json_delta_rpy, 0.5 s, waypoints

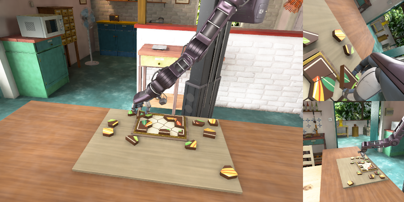R -70 -579 69, -17 18 -97, -73 -69 0, 20, tips 12 17 104, 12 61 105, 5 38 53, -9 36 47, -18 35 42. Base. Camera 445 -1028 497, -62 62 -48, 69 72 4

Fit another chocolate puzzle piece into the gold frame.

{"arm": {"position": {"x": -4.3, "y": 19.2, "z": -15.7}, "rotation": {"roll": 0.4, "pitch": 0.0, "yaw": -8.6}, "grip": 0.06, "thumb": {"thumb_x": 1.3, "thumb_y": 11.7, "thumb_z": -2.2}, "index": {"index_x": 1.5, "index_y": -11.7, "index_z": -2.2}, "middle": {"middle_x": 0.0, "middle_y": 0.0, "middle_z": -0.1}, "ring": {"ring_x": -0.1, "ring_y": 0.2, "ring_z": 0.0}, "little": {"little_x": 0.4, "little_y": -0.4, "little_z": 0.3}}, "base": {"forward": 0.1, "left": 0.1, "turn_left": 0.0}}
